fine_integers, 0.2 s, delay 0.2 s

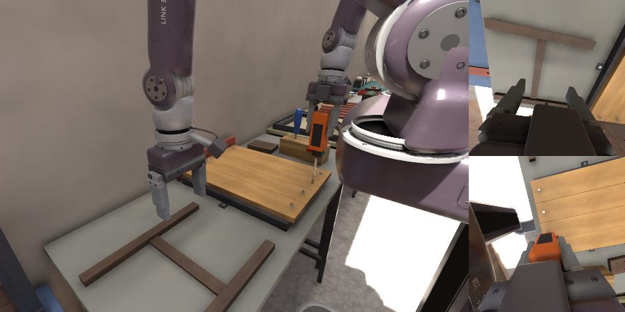R 237 -92 210, 0 20 -98, 100 -3 0, 46. L 375 285 134, 1 0 -100, -1 -100 0, 84. Base. Camera 59 528 406, 55 -72 -41, -80 -60 -1
23717,-9194,21001,-21448,-20830,-2170,4621,37520,28533,13423,31394,-82,125,8359,0,0,0

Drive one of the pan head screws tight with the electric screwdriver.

23711,-9195,20498,-21466,-20839,-2144,3612,37544,28534,13421,31391,-81,110,8359,1,2,-3
